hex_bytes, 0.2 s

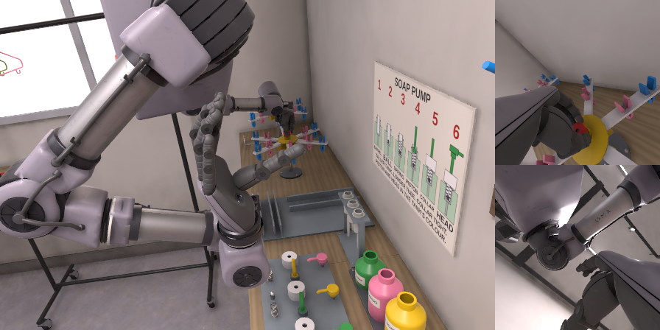R -8 154 411, 65 -75 -12, -76 -65 -7, 96, tips 15 -12 123, 26 105 124, 5 106 125, -16 106 122, -40 102 103. L 95 548 1388, -1 100 0, -49 0 -87, 20, tips 20 -29 124, 22 -63 124, 5 -64 124, -12 -43 56, -28 -40 51. Base. Camera 747, -6 44 90, 99 14 0

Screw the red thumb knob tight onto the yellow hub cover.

80080080080080080000080080080080080080080080080080080080080080080080080080080080BA56F2F7EC80A8068067F180A800800800800800800800800800800800800
